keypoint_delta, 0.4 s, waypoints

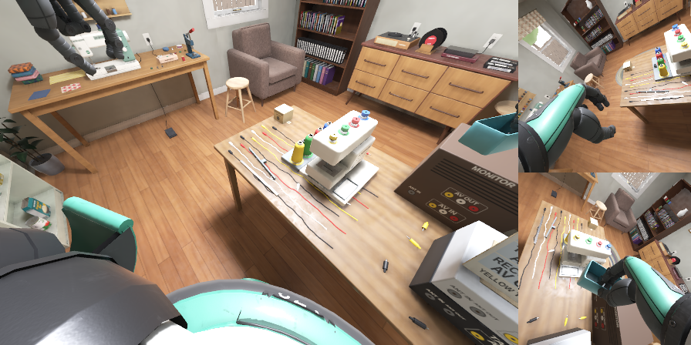R 452 189 240, 1 100 1, -19 0 98, 0, tips 15 40 124, 24 52 125, 5 53 125, -10 43 56, -22 42 51. L -272 97 339, 5 99 13, -34 14 -93, 40, tips 15 -19 125, 24 -74 126, 6 -74 125, -10 -40 66, -21 -40 59. Base. Head 20 48. Camera 645, -1 77 64, 100 2 0

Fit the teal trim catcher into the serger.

R452499594504501504493501500t504522490i497489496m500491495r500499500l501500501 L500500500498501496501500504t500500500i500499500m500500500r500500500l500500500 B500500500
